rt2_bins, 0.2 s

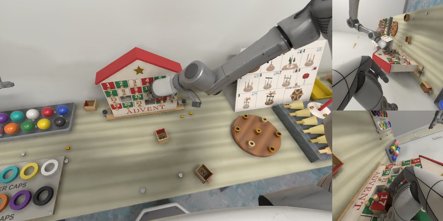R 592 -75 145, 55 -1 -83, 3 100 0, 34, tips 13 16 134, 16 83 135, 7 48 68, -11 47 61. L 537 398 340, 68 -10 -72, 12 99 -3, 34, tips 13 -16 134, 16 -85 136, 7 -47 80, -11 -43 71. Base. Camera 128 -12 659, 59 -11 -80, -18 -98 0

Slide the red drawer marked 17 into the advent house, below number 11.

0 117 128 128 128 128 128 172 128 128 128 128 128 128 128 127 132 128 126 134 128 128 128 128 128 128 170 128 128 128 128 128 128 128 128 128 128 128 128 128 128 128
